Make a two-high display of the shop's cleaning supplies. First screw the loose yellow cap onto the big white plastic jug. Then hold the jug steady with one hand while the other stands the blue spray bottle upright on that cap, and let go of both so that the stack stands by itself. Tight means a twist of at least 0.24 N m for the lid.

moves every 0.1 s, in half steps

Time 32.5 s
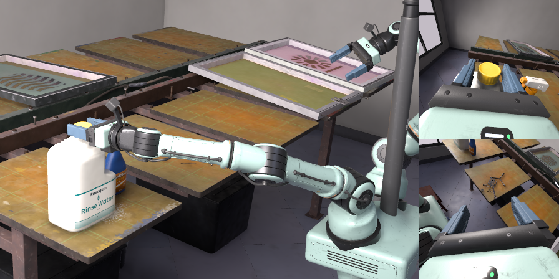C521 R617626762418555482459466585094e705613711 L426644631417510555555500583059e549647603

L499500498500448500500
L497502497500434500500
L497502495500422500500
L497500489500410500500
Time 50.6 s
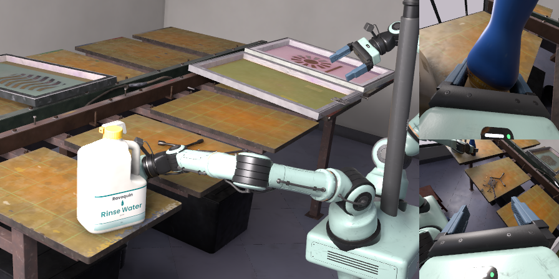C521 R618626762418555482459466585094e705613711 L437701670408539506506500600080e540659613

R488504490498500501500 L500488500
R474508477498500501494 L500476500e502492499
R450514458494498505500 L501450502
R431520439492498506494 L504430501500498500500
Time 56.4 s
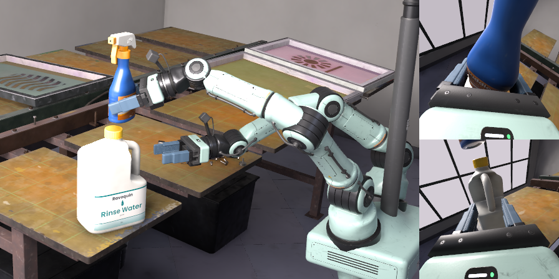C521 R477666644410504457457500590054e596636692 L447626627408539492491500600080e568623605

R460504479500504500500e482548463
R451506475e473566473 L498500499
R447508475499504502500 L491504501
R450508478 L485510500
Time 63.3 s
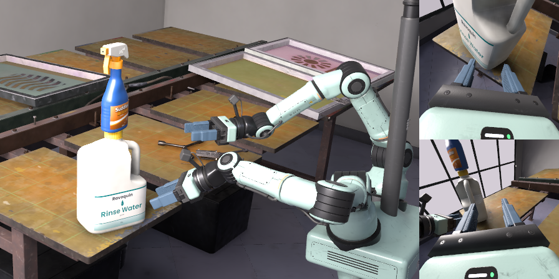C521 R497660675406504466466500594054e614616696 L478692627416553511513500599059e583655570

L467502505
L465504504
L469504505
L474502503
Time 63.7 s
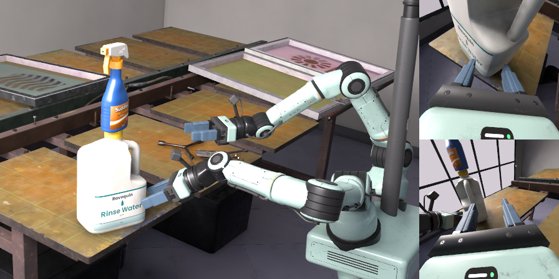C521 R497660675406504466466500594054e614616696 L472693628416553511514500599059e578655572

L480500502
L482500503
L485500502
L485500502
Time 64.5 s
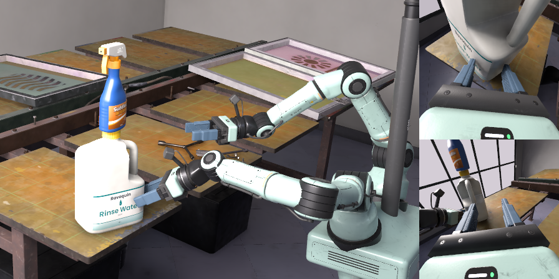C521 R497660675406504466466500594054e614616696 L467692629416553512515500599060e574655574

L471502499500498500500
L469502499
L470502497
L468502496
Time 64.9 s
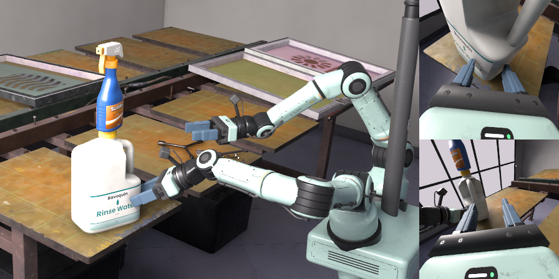C521 R497660676406503466466500594054e614616696 L465692630416554512515500599061e572655576

L468502496
L468502496
L468502496
L468502494
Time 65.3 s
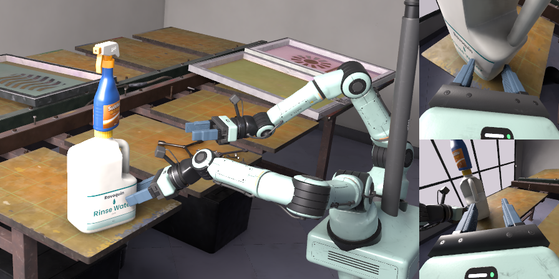C521 R497660676406503466466500594054e614616696 L462692630417554513515500599061e570656577

L470502495
L470502495
hold
L479502494
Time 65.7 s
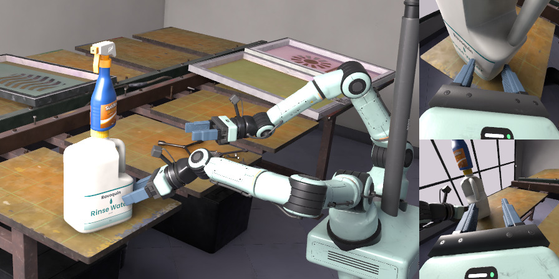C521 R497660676406504466466500594054e614616696 L460692630416553513515500599061e568656578

hold
L485502493499498502510
L491502495
L499502496500498500500
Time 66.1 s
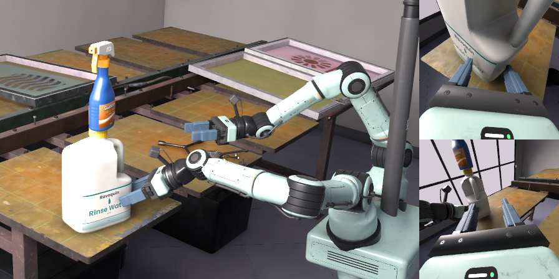C521 R497660675406504466466500594054e614616696 L458692629416553512514500599071e567656578

L518500497
L533496495
L552490493
L566486491500500500505e552486474
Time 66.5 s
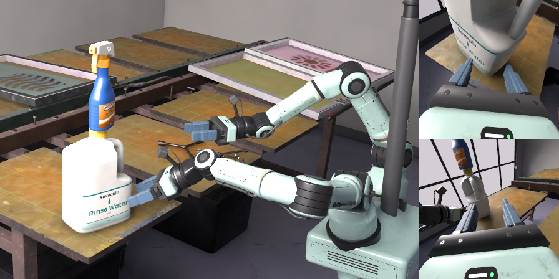C521 R497660675406504466466500594054e614616696 L465691628416553512514500599071e572655576

L574484489e559488472
L577482488500500500503
L577482488
L570484490
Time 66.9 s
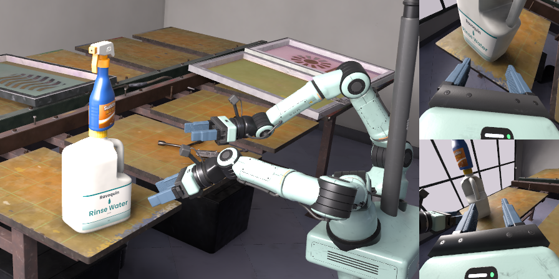C521 R497660675406504466466500594054e614616696 L479688626416553511514500599079e583652571

L554488494
L537492497
L518496497
L506498500
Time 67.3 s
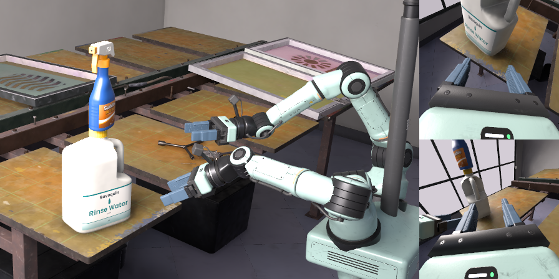C521 R497660675406504466466500594054e614616696 L486686625416553511514500599079e591650569

hold
hold
hold
hold
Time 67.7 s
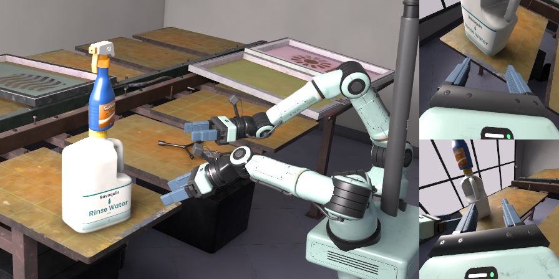C521 R497660675406504466466500594054e614616696 L486686626416553512514500599079e591650569

hold
hold
hold
hold
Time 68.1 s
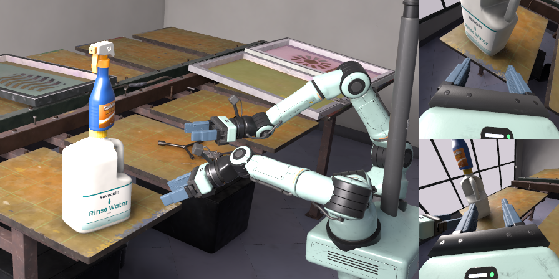C521 R497660675406504466466500594054e614616696 L486686626416553512514500599079e591650569

done
